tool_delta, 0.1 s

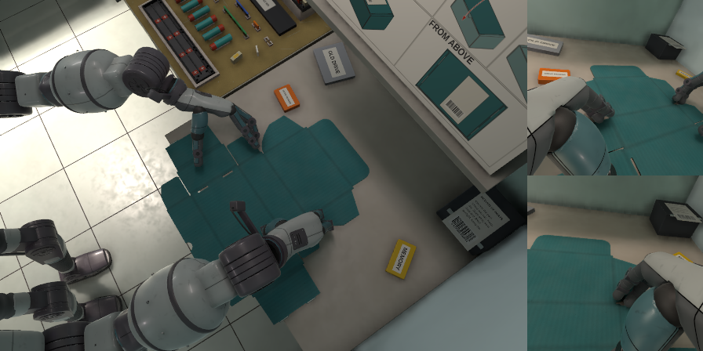R 4 903 202, -17 93 31, 97 10 23, 85, tips 22 5 153, 30 111 155, 6 111 155. L -146 897 382, 20 69 -70, -92 -11 -37, 119, tips 22 14 152, 30 -128 154, 5 -130 155. Base. Camera 934, -6 94 33, 100 6 0

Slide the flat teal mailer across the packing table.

R507492485500504499500t500500500i500500500m500500501 L507510485502504504500t500500500i500498499m498503501 B500500500
